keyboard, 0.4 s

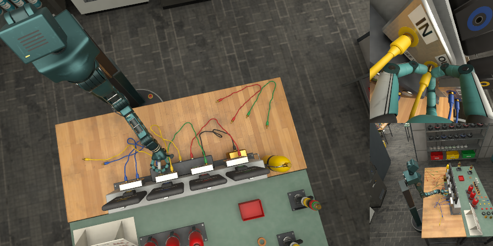R -152 1323 -126, 4 32 -95, -83 -52 -21, 12, tips 0 -18 138, 7 4 133, -15 9 137. Base. Camera 1482, 0 99 14, 100 0 0

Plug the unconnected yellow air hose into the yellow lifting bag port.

> r2 k2 x12 index -1 -1 -1 middle 0 1 0
